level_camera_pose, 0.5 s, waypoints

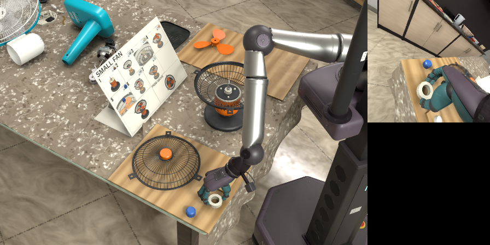R 100 1361 894, 0 100 0, -99 0 -17, 44, tips 15 15 125, 23 75 126, 6 75 126, -10 40 66, -21 39 60. Base. Camera 1391, 0 74 68, 100 1 0
R525840473500600500401500483044t500500500i500500500m500500500r500500500l500500500 B500500500

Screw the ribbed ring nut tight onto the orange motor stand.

R525832474500600500401500483026t502523496i499488498m500489497r500500495l501501496
